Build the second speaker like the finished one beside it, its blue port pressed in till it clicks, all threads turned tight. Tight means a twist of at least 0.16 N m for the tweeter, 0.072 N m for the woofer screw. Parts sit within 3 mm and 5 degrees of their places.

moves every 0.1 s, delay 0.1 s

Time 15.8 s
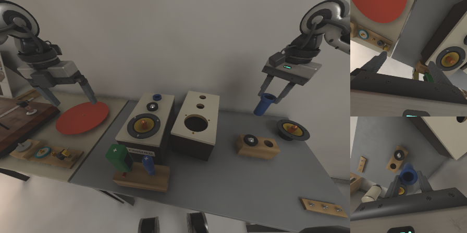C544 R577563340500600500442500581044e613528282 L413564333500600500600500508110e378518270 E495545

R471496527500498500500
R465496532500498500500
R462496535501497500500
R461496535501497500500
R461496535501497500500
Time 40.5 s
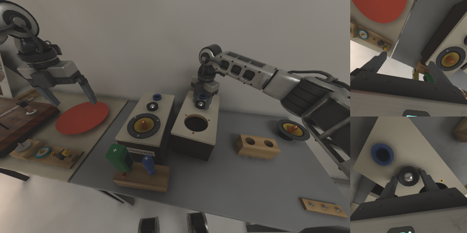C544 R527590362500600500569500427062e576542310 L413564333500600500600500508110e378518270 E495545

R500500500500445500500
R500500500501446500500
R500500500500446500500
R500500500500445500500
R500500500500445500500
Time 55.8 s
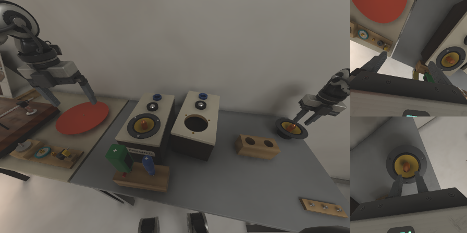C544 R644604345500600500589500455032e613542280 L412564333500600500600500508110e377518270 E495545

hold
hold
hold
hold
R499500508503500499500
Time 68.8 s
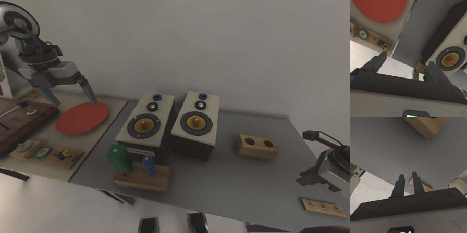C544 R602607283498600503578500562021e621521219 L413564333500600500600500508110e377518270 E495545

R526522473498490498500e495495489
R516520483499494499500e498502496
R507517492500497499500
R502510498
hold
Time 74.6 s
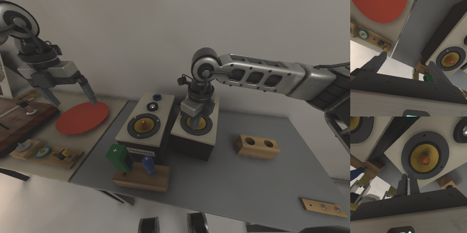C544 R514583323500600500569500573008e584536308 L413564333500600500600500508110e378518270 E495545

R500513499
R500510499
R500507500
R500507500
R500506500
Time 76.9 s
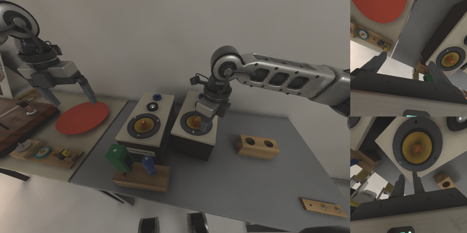C544 R528581319497600499567502574022e601536296 L413564333500600500600500508110e378518270 E495545

R553509484499497499500
R552511483500498499500
R551513481500498499500
R550514480500498499500
R549515480500498499500
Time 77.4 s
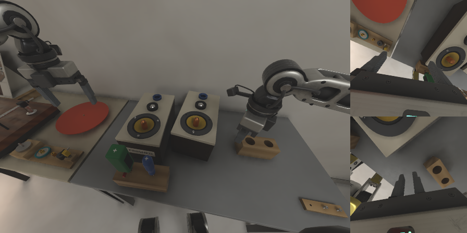C544 R556587309498600499563502578022e620535268 L412564333500600500600500508110e377518270 E495545

R548516479500497499500
R548517477
R548517476500498500500
R547517475500497500500e501486445
R546518474500497499500e496488451
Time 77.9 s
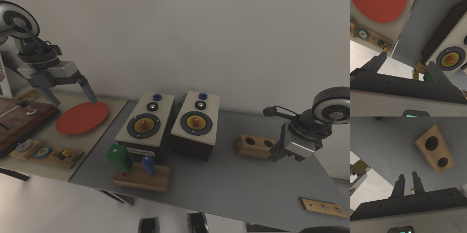C544 R582596297498600500560501580022e625528237 L412564333500600500600500508110e377518270 E495545

R545518474500498499500e493488456
R545518472500498499500e491485458
R544518471500497500500e489488465
R543519470500497500500
R542519471500498499500
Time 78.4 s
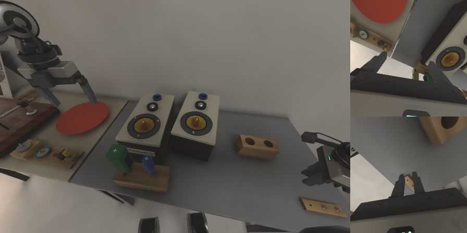C544 R604605283499600500556501583022e621522219 L413564333500600500600500508110e377518271 E495545

R538520472500498499500
R533521474500498499500
R521520483e498502494
R509518493500499500500
R502511499
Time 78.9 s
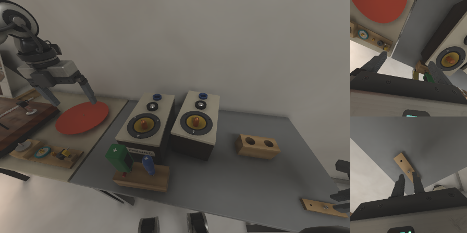C544 R622616269500600500553500585022e617519210 L413564333500600500600500508110e378518271 E495545

hold
hold
hold
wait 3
R500508500
R500515499
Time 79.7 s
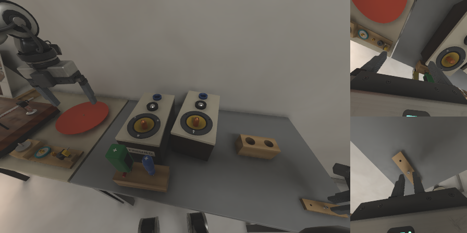C544 R623618269500600500553500585022e618520211 L413564333500600500600500508110e378518270 E495545

R500515499
R500511500
R500506500
hold
hold
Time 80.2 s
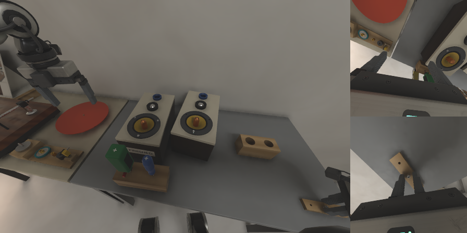C544 R623625269500600500553500585022e620522215 L413564333500600500600500508110e378518270 E495545

R500500500500500500478
hold
hold
hold
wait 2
R500489500
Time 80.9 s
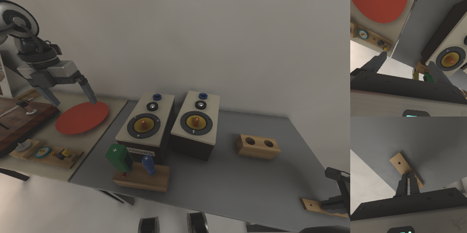C544 R623625269500600500553500585008e620522215 L413564333500600500600500508110e378518270 E495545

R499478501
R492472505e494496487
R483471512
R472472519
R464474524
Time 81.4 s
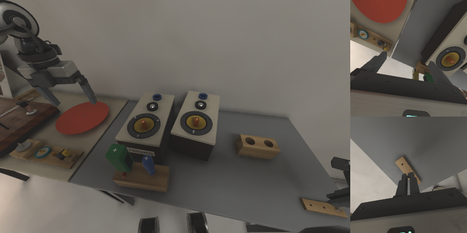C544 R616611273500600500553500585008e618519211 L413564333500600500600500508110e378518271 E495545

R460477527
R459480528500499500500
R458481529
R458482529
R457483529
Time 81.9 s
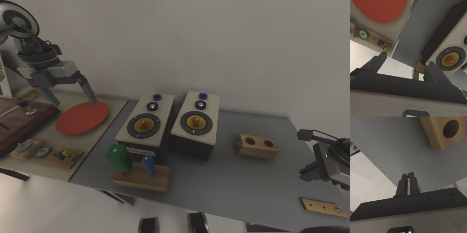C544 R594599289500600500552500585008e623524226 L413564333500600500600500508110e378518270 E495545

R457484529
R457485529
R458485529
R458485530
R457486530500499500500e487510561
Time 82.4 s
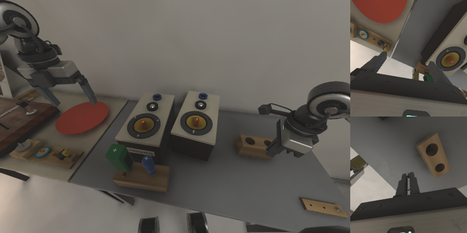C544 R573591303500600500552500585008e625532250 L413564333500600500600500508110e378518270 E495545

R456486529e481505559
R457486529e475505556
R457487529e470505553
R456488530e469503548
R456488530501499501500e465499544
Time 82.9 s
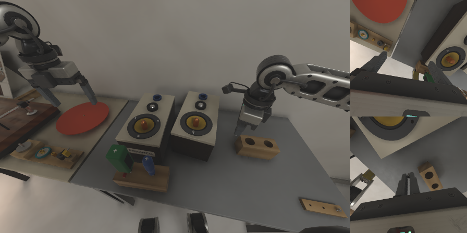C544 R550585319501600499551500586008e613536281 L413564333500600500600500508110e377518270 E495545

R456488529
R456489529
R456490530
R456492530
R457495529
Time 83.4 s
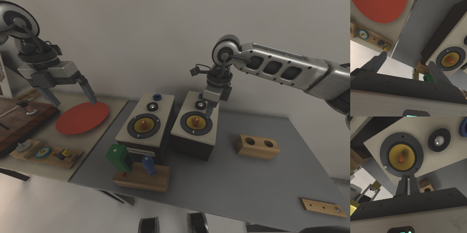C544 R523578337500600499551500586008e587534306 L413564333500600500600500508110e378518270 E495545

R461501527501499500500
R467507523
R479513515
R491515507
R498511502
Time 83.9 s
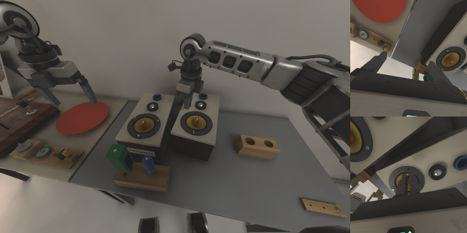C544 R509581347500600500550500587008e572535312 L413564333500600500600500508110e378518270 E495545

hold
hold
hold
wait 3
R501506499
R501512499
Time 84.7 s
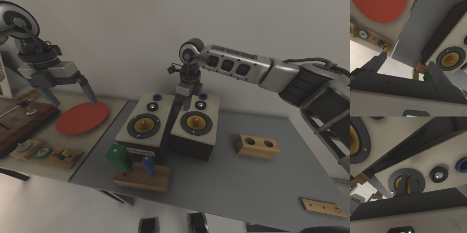C544 R509583347500600500550500587008e572536313 L413564333500600500600500508110e378518270 E495545

R500512499
R499509499
R500507500
R500507500
R500506500
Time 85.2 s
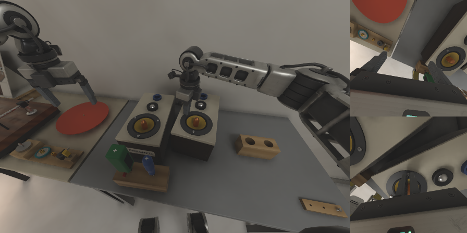C544 R509588347500600500550500587008e572538312 L413564333500600500600500508110e377518270 E495545

R500505500
R500503500
hold
hold
R500501500500500500514
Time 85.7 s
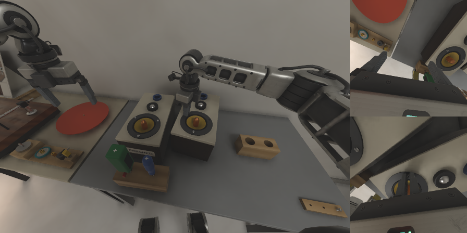C544 R509590347500600500550500587008e572539312 L412564333500600500600500508110e377518271 E495545

hold
R500501500
hold
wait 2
R500490500
R502479499
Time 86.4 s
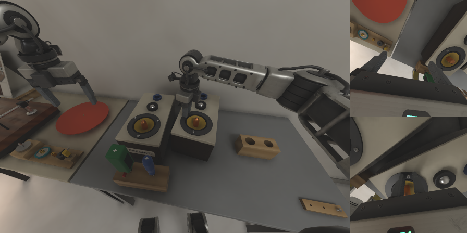C544 R509590347500600500550500587022e572539312 L413564333500600500600500508110e377518270 E495545

R507475495
R515477490
R527484483500499500500
R538490477
R543498473499499500500
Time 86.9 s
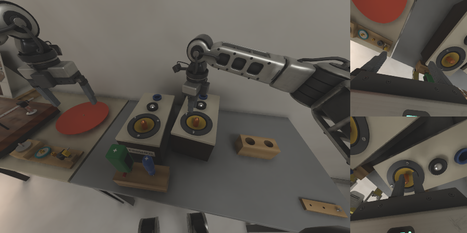C544 R518579341500600501549499587022e584535308 L413564333500600500600500508110e378518270 E495545

R544505472
R544510472499499500500
R545512472
R544513472500499500500
R543514472
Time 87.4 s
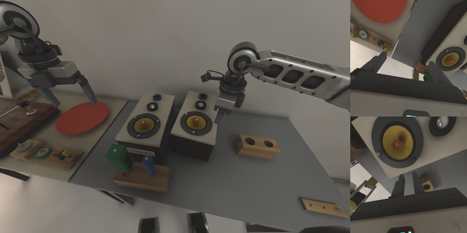C544 R542583326500600500548500588022e607537290 L412564333500600500600500508110e377518270 E495545

R543514472499499499500
R544514472499499499500
R544514473
R543514473500499500500
R543514472
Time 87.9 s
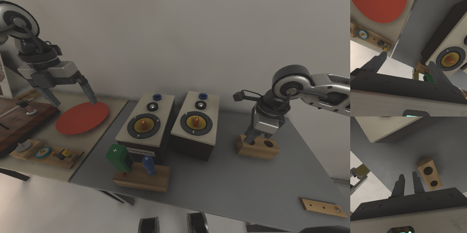C544 R565590311500600500546500589022e622535262 L412564333500600500600500508110e377518270 E495545

R543514472499499500500
R544514473
R544514473500499500500
R543514473e497486451
R543514472500499499500e494488454
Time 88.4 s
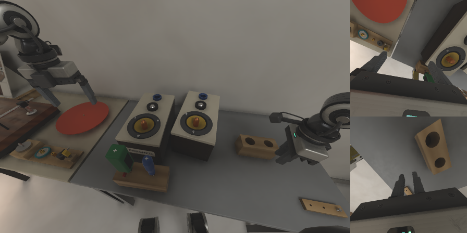C544 R589598295500600500545500589022e625526233 L412564333500600500600500508110e377518270 E495545

R543515473e492487459
R544515472499499500500e490488465
R543515473
R543516473500499500500
R543516473
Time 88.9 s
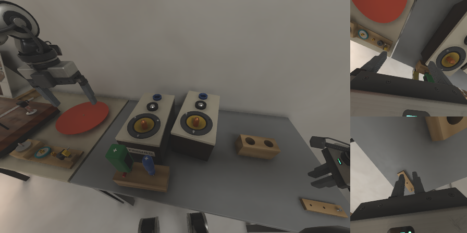C544 R612606280500600500543500590022e619520215 L412564333500600500600500508110e378518270 E495545

R542516473500499499500e493497484
R538516476
R532516480500499500500
R520517488
R508516495
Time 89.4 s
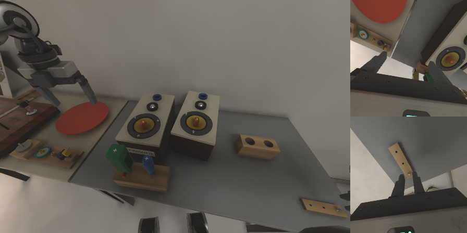C544 R630614268500600500542500591022e617519210 L413564333500600500600500508110e377518271 E495545

R501509499
R500503500
hold
hold
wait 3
R500507500
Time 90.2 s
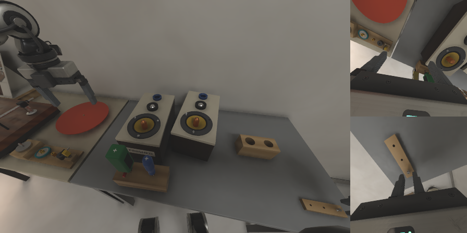C544 R633619267500600500542500591022e618520211 L412564333500600500600500508110e378518270 E495545

R500514500
R500515500
R500511500
R500506500
Re500503498
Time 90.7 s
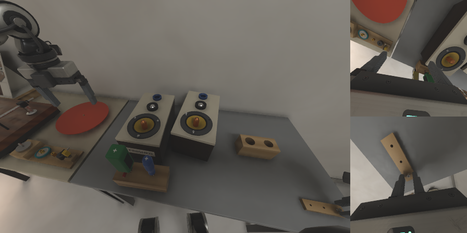C544 R633625267500600500542500591022e620522215 L413564333500600500600500508110e378518270 E495545

hold
R501500500500500500478
hold
R500500500
hold
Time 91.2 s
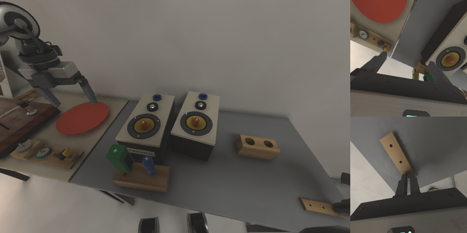C544 R633625267500600500542500591008e620523214 L413564333500600500600500508110e377518270 E495545

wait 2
R500489500
R498479501
R490476507
R480478514
R469479522500499500500e501500503
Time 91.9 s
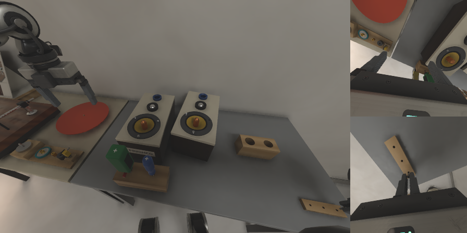C544 R630617269500600500542500591008e618520212 L412564333500600500600500508110e377518271 E495545

R461480528e504504509
R457481531
R457482531
R457482531
R457483531
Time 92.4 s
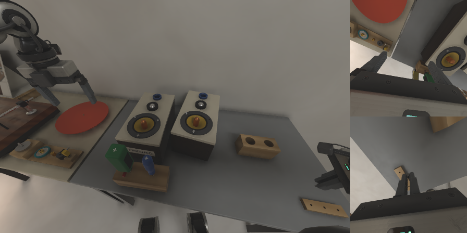C544 R611606283500600500541500591008e621521218 L413563333500600500600500508110e378518270 E495545

R457483531500499500500
R457483531
R456483531
R456484531
R456484531
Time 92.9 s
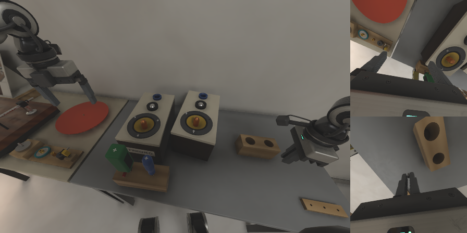C544 R585596301500600500540500592008e625530246 L413563333500600500600500508110e378518271 E495545

R457484531e491513556
R457484531500499500500e485509557
R456485531e481504556
R456485531e474504555
R456485532
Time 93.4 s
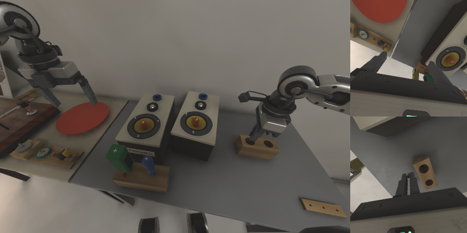C544 R564589317500600499540500592008e619535271 L412564333500600500600500508110e377518270 E495545

R456486531501499501500
R456487531
R458488530
R462492527
R474501519
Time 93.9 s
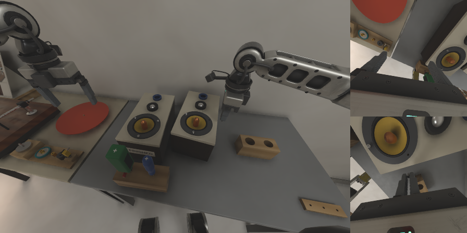C544 R540582334500600500539500592008e601536296 L413564333500600500600500508110e378518270 E495545

R486508510500499500500
R495507504
hold
hold
hold
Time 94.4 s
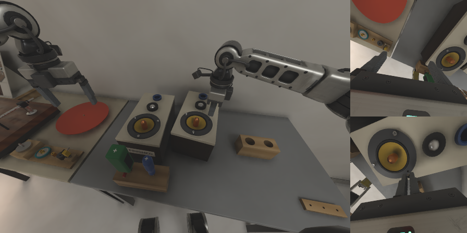C544 R533583339500600500538500592008e594537302 L413564333500600500600500508110e377518270 E495545

hold
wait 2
R500506499501500500500
R500512498502500501500
R501513498502500501500
R501510499
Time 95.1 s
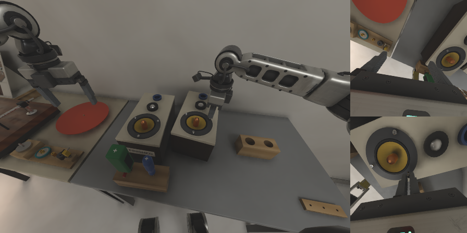C544 R533587339499600502538498592008e595539301 L412564333500600500600500508110e377518270 E495545

R500507500
R499506500
R500506500
R500506500
hold
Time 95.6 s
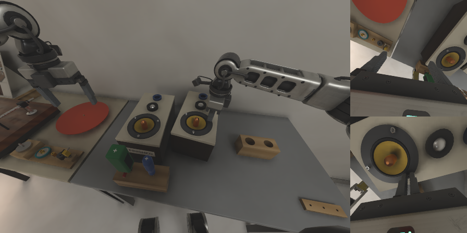C544 R533590339499600502538498592008e595540300 L412564333500600500600500508110e377518270 E495545

hold
hold
R500502500500500500514
hold
hold
hold
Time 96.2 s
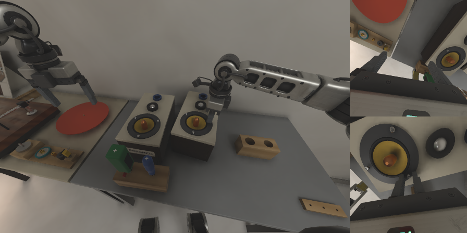C544 R533591339499600502538498592022e595540300 L413564333500600500600500508110e377518270 E495545

hold
hold
R499490499
R496481498500500500505
R488479493500499500500
R479482488500497499508
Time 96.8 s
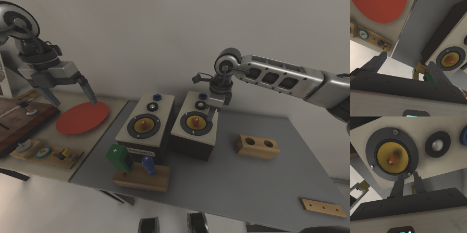C544 R532586338499600503538498592027e595539301 L412564333500600500600500508110e377518271 E495545

R469482482500496499500
R462482478499496500506e476490515
R458484475499496500500
R457486475499496500507
R456488475500496500500
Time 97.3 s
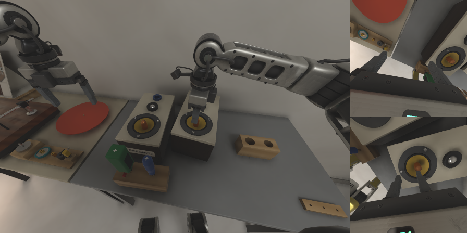C544 R510576326500600502530498595047e580534310 L413564333500600500600500508110e378518270 E495545

R456488474500496500507
R456489474499496500500e461480510
R456489474499496500505e461477507
R456490475500496500500
R456491474499496501500
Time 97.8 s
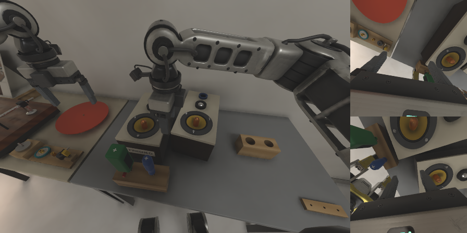C544 R486569312500600501523499597059e557524315 L412563333500600500600500508110e378518271 E495545

R456490474499496501500
R456491474500496500500
R457493475500496500500
R459495476499496500500
R467498481499497501500
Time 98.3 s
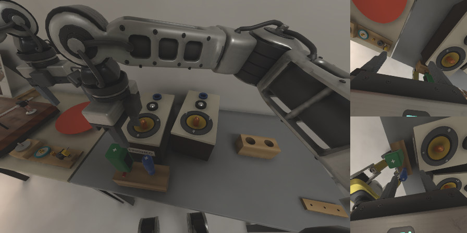C544 R463565299501600500516500599059e532520312 L413563333500600500600500508110e378518271 E495545

R475502486500498501500
R486508492
R495513497500499500500
R499510500
hold
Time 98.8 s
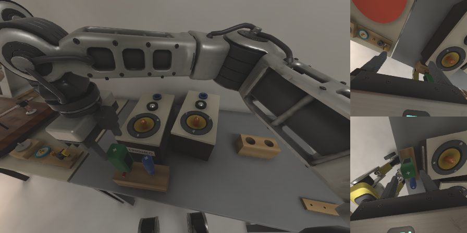C544 R456568295500600500514500599059e525521310 L413563333500600500600500508110e378518271 E495545

hold
hold
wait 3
R501510500
R501521499
R500529499500501500500
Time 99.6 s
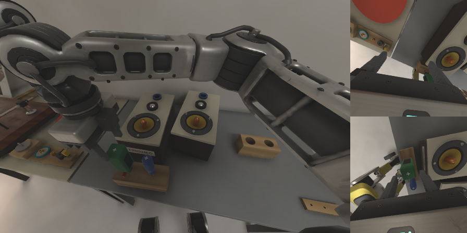C544 R456570295500600500513500599059e525523311 L413563333500600500600500508110e378518271 E495545

R500532500
R500534500
R500532500
R500525500
R500517500
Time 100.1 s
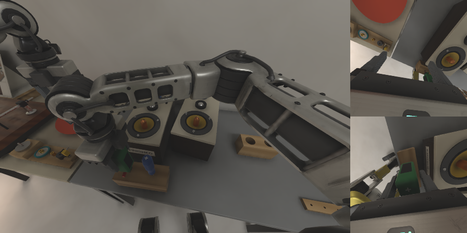C544 R456587294500600500514500599059e526531311 L412563333500600500600500508110e378518270 E495545

R500508500
R500502500
R500500500
R500500500500500500460
R500500500500500500460
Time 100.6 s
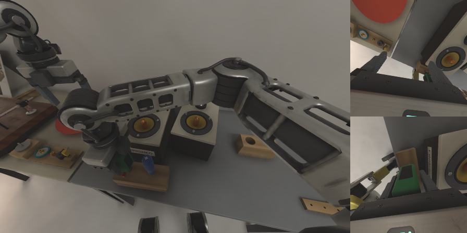C544 R456592294500600500514500599057e526533311 L413563333500600500600500508110e378518271 E495545

R500500500500500500460
R500500500500500500490
R500500500500500500490
R500500500500500500490
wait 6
R500489500
R500476500
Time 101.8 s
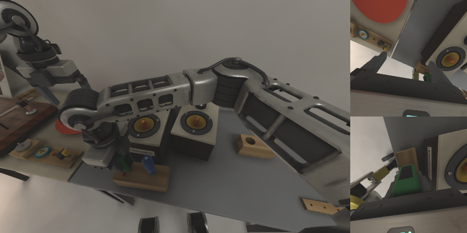C544 R456591294500600500514500599042e526533311 L413563333500600500600500508110e378518270 E495545

R500461500
R501451500
R504448502
R510450505
R522456511e523472503
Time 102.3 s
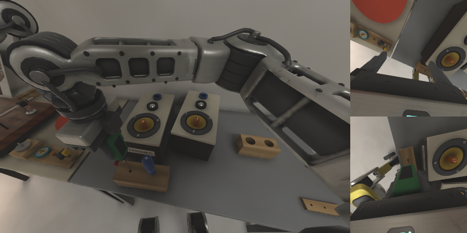C544 R457568295500600500514500599042e526523311 L413563333500600500600500508110e378518271 E495545

R533463516e535474505
R540470520e541480505
R543476521e544479501
R544480522500501500500e547484499
R545483523e546491498
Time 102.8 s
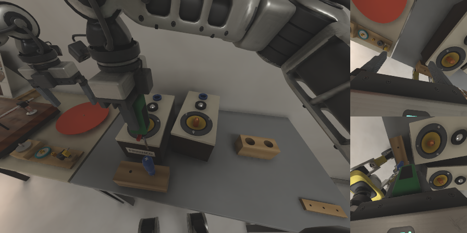C544 R477552304500600500514500599042e545511312 L413564333500600500600500508110e378518270 E495545

R547485524e547489494
R547486524e545490491
R547488523e543495489
R545490522e540493486
R538493519500501499500e532494487
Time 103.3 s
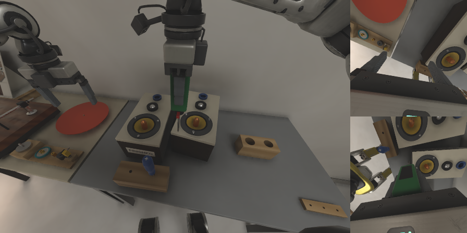C544 R504545318500600500515500599042e574506307 L412564333500600500600500508110e377518270 E495545

R530497515e524500491
R519504509
R510509505
R504507502
hold
